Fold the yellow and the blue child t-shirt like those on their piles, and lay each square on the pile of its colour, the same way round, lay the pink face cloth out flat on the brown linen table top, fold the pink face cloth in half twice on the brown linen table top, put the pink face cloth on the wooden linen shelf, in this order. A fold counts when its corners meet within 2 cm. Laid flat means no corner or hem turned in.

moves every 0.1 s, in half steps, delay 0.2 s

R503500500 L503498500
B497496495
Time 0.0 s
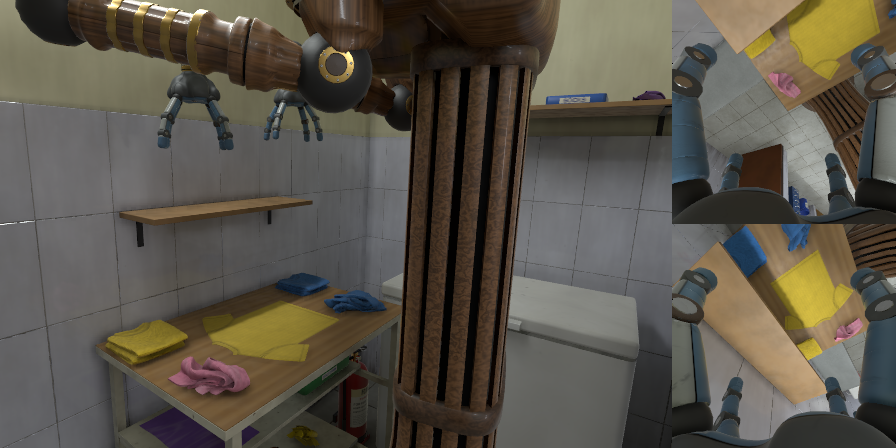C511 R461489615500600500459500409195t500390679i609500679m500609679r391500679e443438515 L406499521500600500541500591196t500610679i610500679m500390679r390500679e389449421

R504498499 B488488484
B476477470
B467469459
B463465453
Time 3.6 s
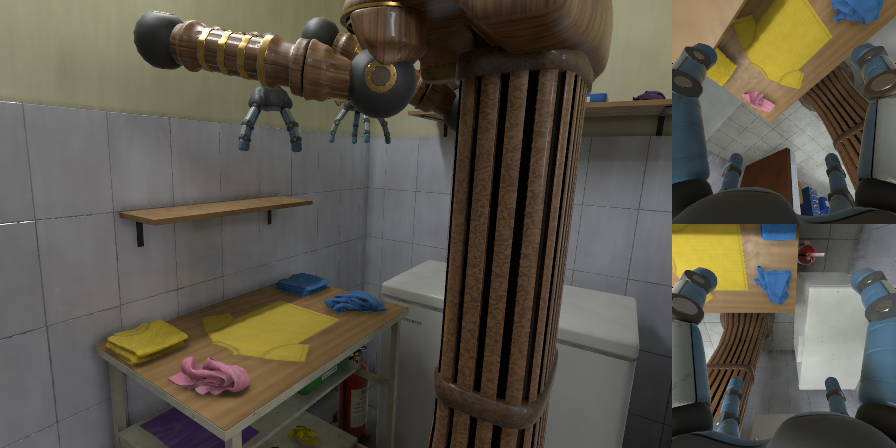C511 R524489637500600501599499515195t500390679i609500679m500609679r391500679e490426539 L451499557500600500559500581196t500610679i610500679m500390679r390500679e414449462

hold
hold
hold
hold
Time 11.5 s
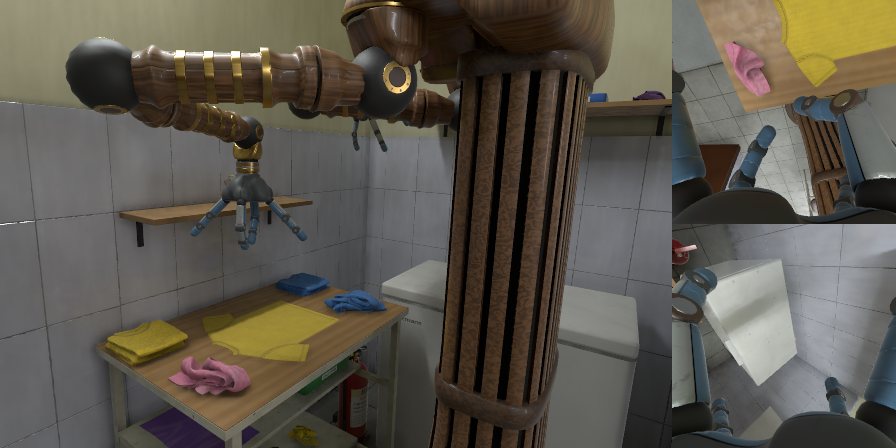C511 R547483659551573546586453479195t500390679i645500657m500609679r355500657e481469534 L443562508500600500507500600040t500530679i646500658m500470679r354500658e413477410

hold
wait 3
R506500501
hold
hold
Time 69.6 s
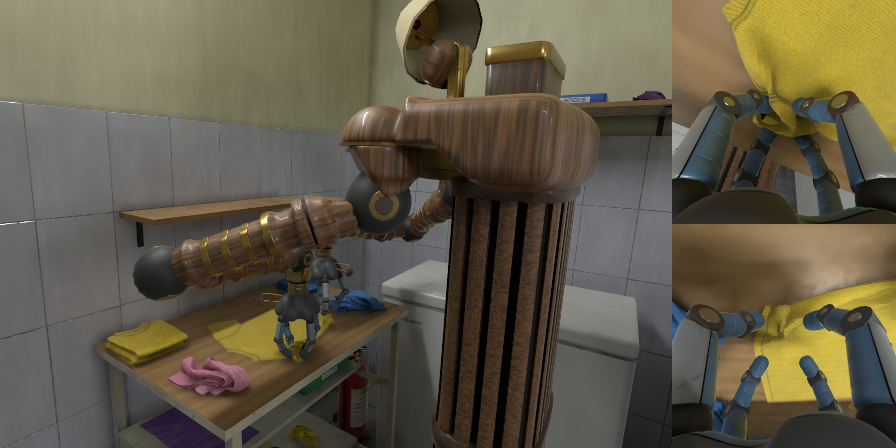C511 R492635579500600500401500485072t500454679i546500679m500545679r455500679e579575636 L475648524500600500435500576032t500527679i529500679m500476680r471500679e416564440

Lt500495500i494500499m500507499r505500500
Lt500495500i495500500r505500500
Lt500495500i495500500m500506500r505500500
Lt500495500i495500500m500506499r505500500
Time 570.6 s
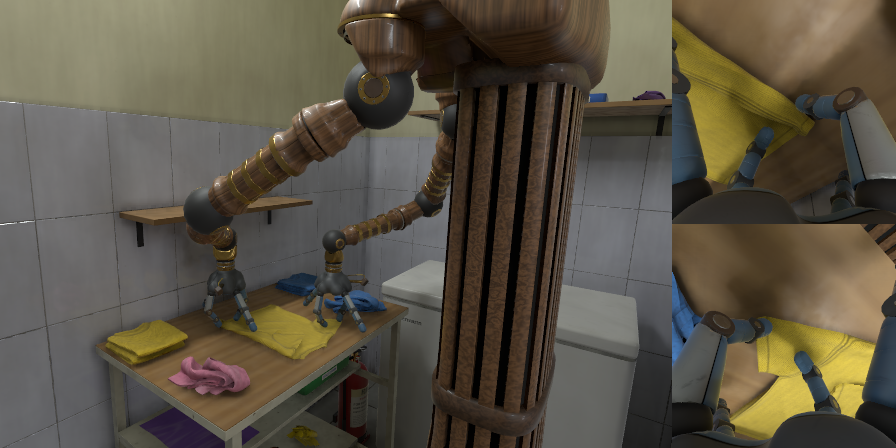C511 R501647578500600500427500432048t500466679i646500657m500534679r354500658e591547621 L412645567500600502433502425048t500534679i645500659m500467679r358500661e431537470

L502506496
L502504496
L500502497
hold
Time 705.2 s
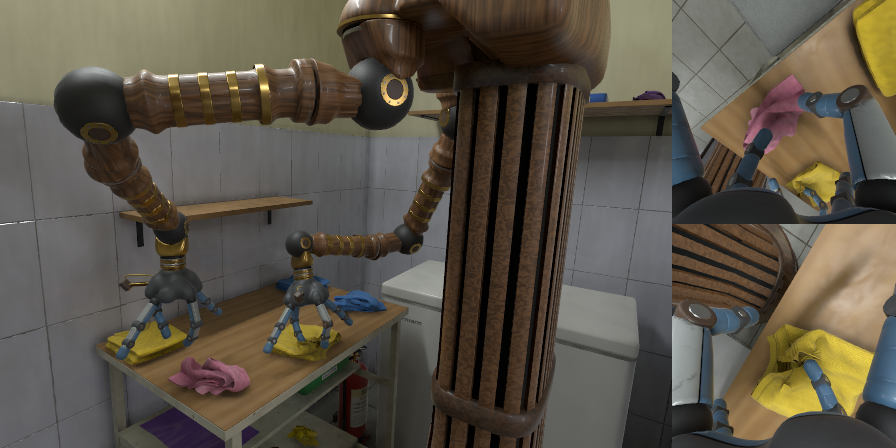C511 R488637516516596479438526574090t500445678i646500657m500555679r354500657e566575584 L402620485500600500412500548055t500537679i646500657m500463679r357500661e413489402

R524498479503494500500
R525498480503496500500e498498501
R525500480502496503500
R522504483502496503500
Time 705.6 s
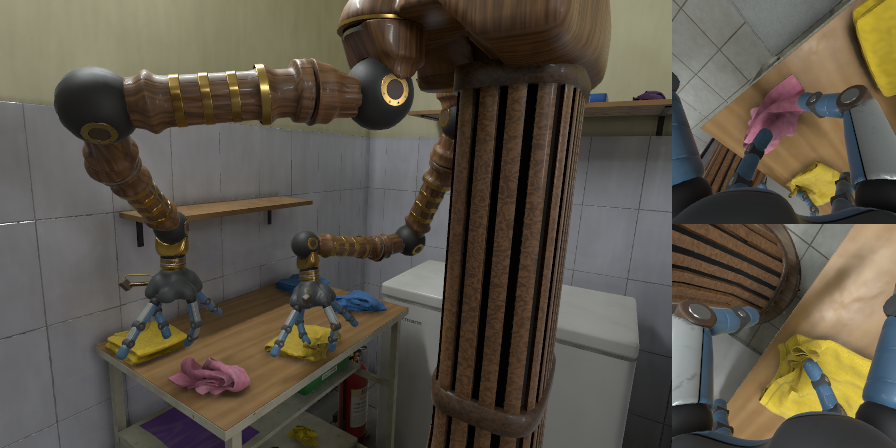C511 R493636511516597482435524572090t500445678i646500657m500555679r354500657e567575583 L402620485500600500412500548055t500537679i646500657m500463679r357500661e413489402

R520506484502496503500
R522508485502498503500
R518508488502498503500
R514506492
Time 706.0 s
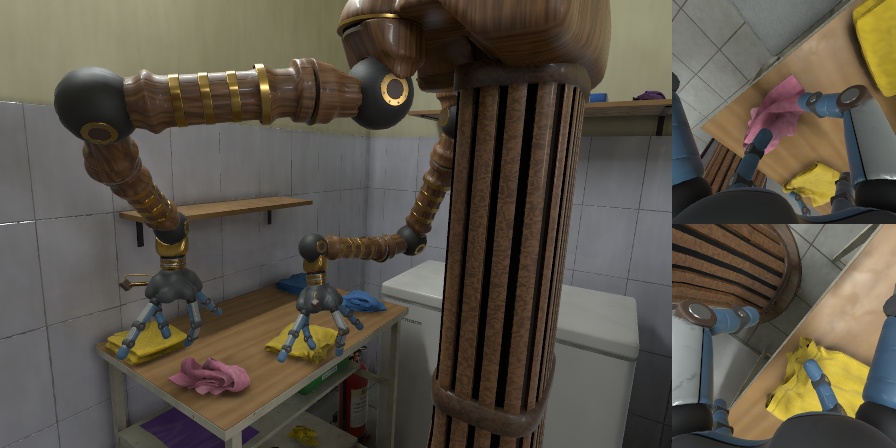C511 R497638507514598484433521571090t500445678i646500657m500555679r354500657e569575583 L402620485500600500412500548055t500537679i646500657m500463679r357500661e413489402

R509504495503498500500
hold
R503498500500500500500
R503498500
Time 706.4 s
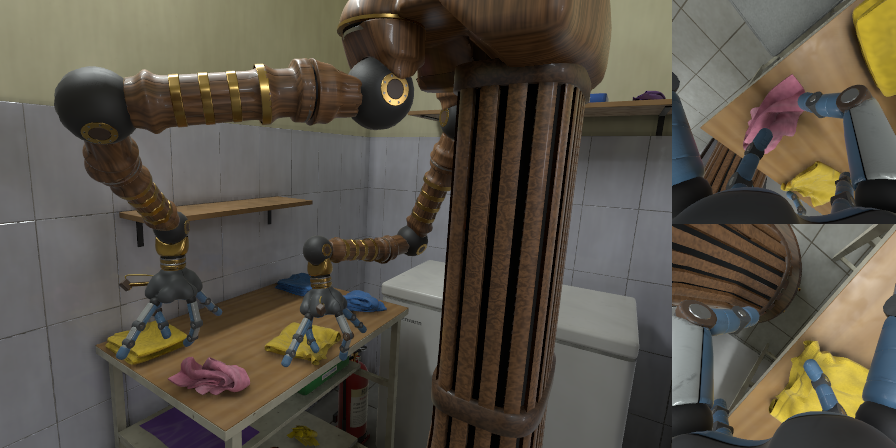C511 R499639506513598486432519570090t500445678i646500657m500555679r354500657e569575583 L402620485500600500412500548055t500537679i646500657m500463679r357500661e413489402

R503498500t500502500m500498500
R504490502501494502500t500507500m500492500
R502482503502488503500t500511500m500489500
R502476506502484506500t500511500m500489500
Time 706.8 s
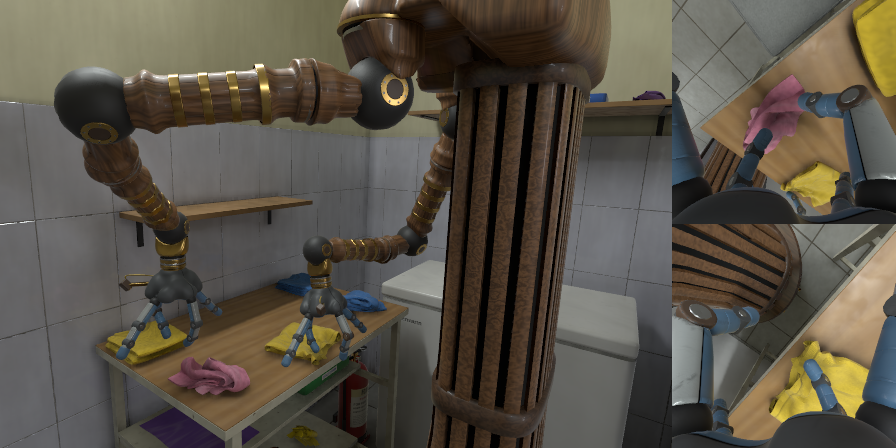C511 R499638506513598486430519569085t500448678i646500657m500553679r354500657e569575583 L402620485500600500412500548055t500537679i646500657m500463679r357500661e413489402

R504474505502482506500t500511500m500488500
R505474506504482505500t500511500m500488500
R503476508504480505500t500511500m500488500
R505482509502478506500t500502500i499500501m500496499r501500501
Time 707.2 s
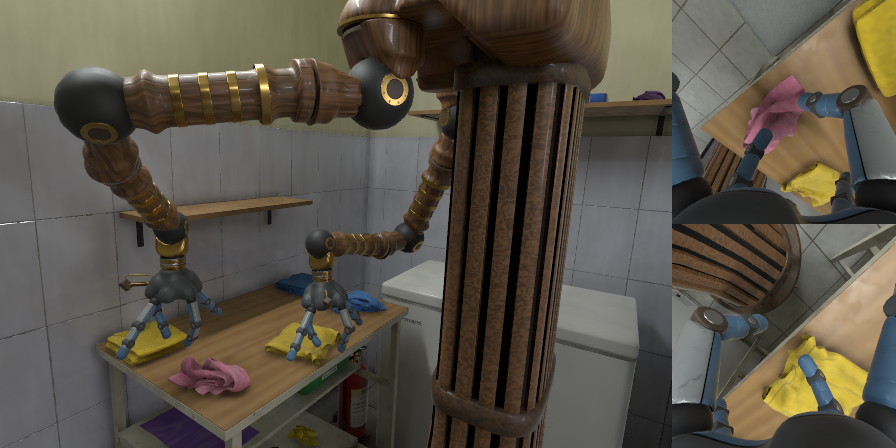C511 R499633507511599490421514560057t500462678i646500657m500539679r354500657e566573587 L402620485500600500412500548055t500537679i646500657m500463679r357500661e413489402

R506490511502478506500t500500501i500501500m500499500r500500501
R506494511501476504500t500501500i499500500m500499500
R506498513501474502500t500505498i499500501m500494498r503500502
R506500513501472502500t500502500i501500499m500499500r501500500
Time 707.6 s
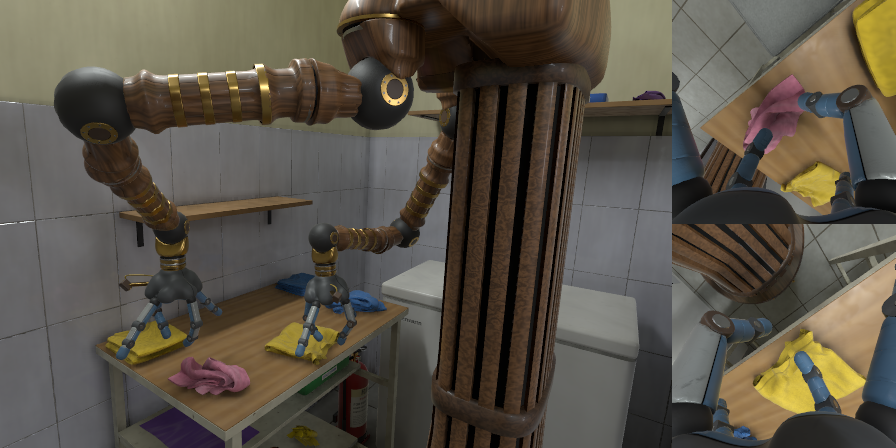C511 R499630510508599494411510545048t500466679i645500658m500534679r353500657e563569592 L402620485500600500412500548055t500537679i646500657m500463679r357500661e413489402

R505500516500472503500t500501500i501500500m500499500r499500499
R505498516498472501500t500503499i497500502m500496498r498500498
R506498518498470501500t500501500i500500499m500501500r495500495
R506500518500468503500t500503499i499500501m500496499r497500497e482470532
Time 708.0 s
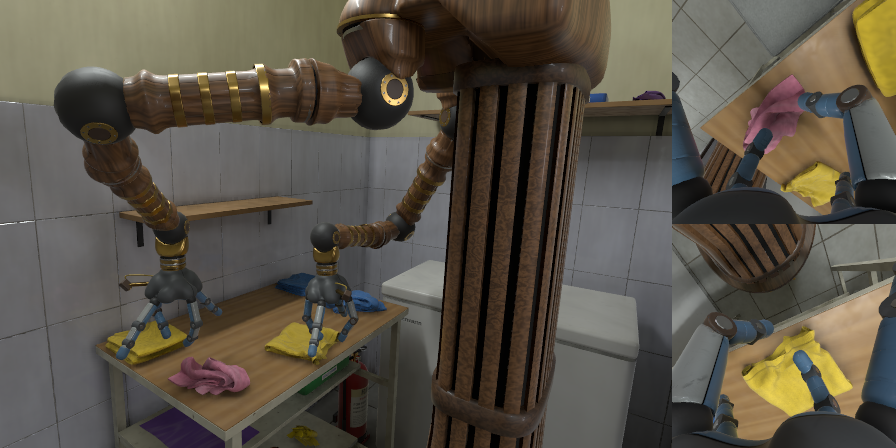C511 R500630513508600496404509525042t500469678i645500659m500531678r359500662e560564597 L402620485500600500412500548055t500537679i646500657m500463679r357500661e413489402

R506500521500470503500t500504498i494500505m500494498r501500500e482468532
R506498523500470503500t500499501i501500499m500502501r494500495
R507498522498468501500t500501500i500499500m500499500r495500495
R507500522498468501500t500496502i505500496m500505503r495500496
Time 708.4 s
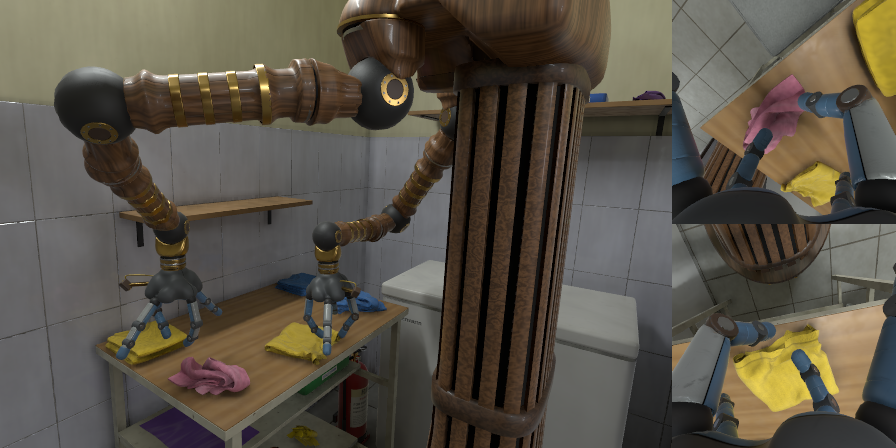C511 R501630518507600497400507501034t500473677i641500662m500526676r362500665e557558604 L402620485500600500412500548055t500537679i646500657m500463679r357500661e413489402

R507500525500470503500t500498501r495500496
R508500527500470503500
R508500527500468503500m500501500
R507500525500468503500
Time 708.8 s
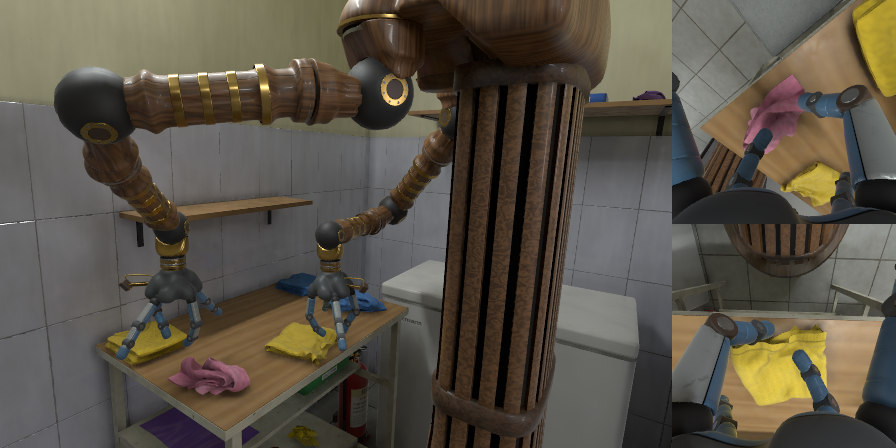C511 R502630523505600498403505476041t500470679i646500658m500531679r357500660e555551611 L402620485500600500412500548055t500537679i646500657m500463679r357500661e413489402

R508500527498470501500r497500497
R508498529498470501500
R510500528500470503500
R510500528500470503500r496500497
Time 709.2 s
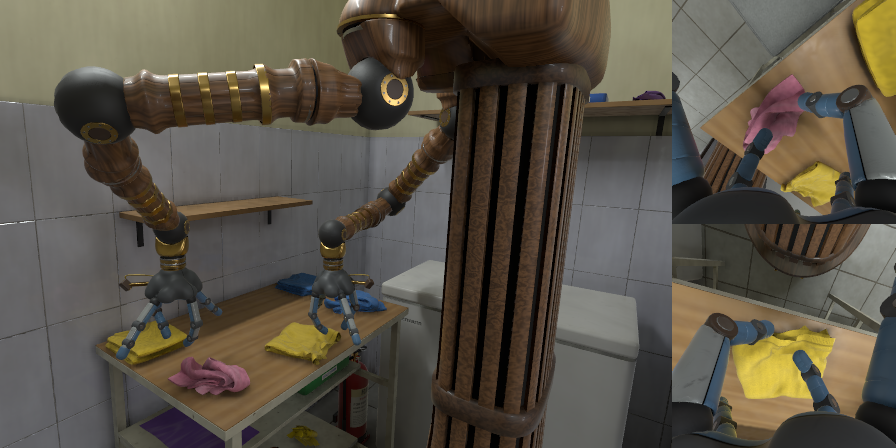C511 R503630529504600499412503453042t500469679i646500658m500531679r356500660e554544617 L402620485500600500412500548055t500537679i646500657m500463679r357500661e413489402

R508500529501472502500
R508500529501474502500r498500498
R508500527498474501500
R510500528498474501500
